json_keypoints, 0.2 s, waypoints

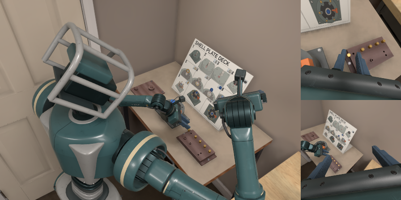R 350 -359 505, 83 25 -49, 47 -80 38, 110. L 504 -114 73, 40 -58 -71, -80 -60 5, 27. Base. Camera -273 -513 1037, 57 46 -68, 63 -78 -1
{"right": {"points": [250.0, -389.8, 564.0, 319.2, -307.6, 479.9, 380.4, -411.0, 529.6]}, "left": {"points": [456.4, -44.4, 157.5, 485.9, -128.4, 73.8, 523.0, -100.3, 71.6]}, "base": [0.0, 0.0, 0.000]}

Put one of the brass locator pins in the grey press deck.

{"right": {"points": [250.0, -389.8, 564.0, 319.1, -307.6, 479.9, 380.3, -410.9, 529.6]}, "left": {"points": [456.3, -43.8, 157.7, 486.4, -127.8, 74.2, 523.4, -99.5, 72.0]}, "base": [0.0, 0.2, 0.000]}
